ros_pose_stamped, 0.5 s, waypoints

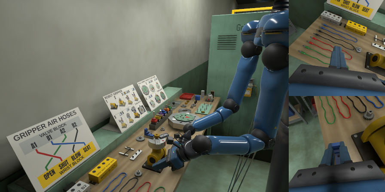R 485 166 854, 30 72 -63, 92 -39 0, 20. L 539 405 999, 82 5 -57, 5 -100 0, 0. Base. Camera 388 1111 1542, 26 -92 -29, -97 -26 -3
right_pose: {position: {x: 0.4855, y: 0.1657, z: 0.8544}, orientation: {x: -0.752, y: -0.499, z: -0.359, w: 0.237}}
right_gripper: {position: 0.0198}
left_pose: {position: {x: 0.5393, y: 0.4052, z: 0.9991}, orientation: {x: -0.887, y: -0.023, z: -0.461, w: 0.014}}
left_gripper: {position: 0.0000}
base: {forward: 0.0000, left: 0.0000, turn_left: 0.000}

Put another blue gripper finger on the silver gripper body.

right_pose: {position: {x: 0.5303, y: 0.1837, z: 1.0114}, orientation: {x: -0.647, y: -0.648, z: -0.259, w: 0.306}}
right_gripper: {position: 0.0000}
left_pose: {position: {x: 0.5389, y: 0.4050, z: 0.9995}, orientation: {x: -0.887, y: -0.023, z: -0.462, w: 0.014}}
base: {forward: 0.0000, left: -0.0001, turn_left: 0.000}
